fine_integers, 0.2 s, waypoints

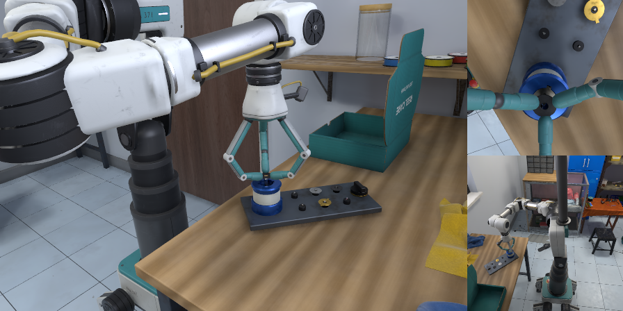R 419 -58 62, -1 0 -100, 57 -82 -1, 17, tips 0 -14 166, 13 7 166, -13 8 166. Camera 727 -548 379, -57 72 -39, 80 59 -6
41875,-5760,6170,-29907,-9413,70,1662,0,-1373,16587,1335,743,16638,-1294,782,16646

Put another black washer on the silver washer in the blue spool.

41861,-5764,5266,-29919,-9417,73,159,0,-1180,16478,1046,552,16469,-1066,594,16482
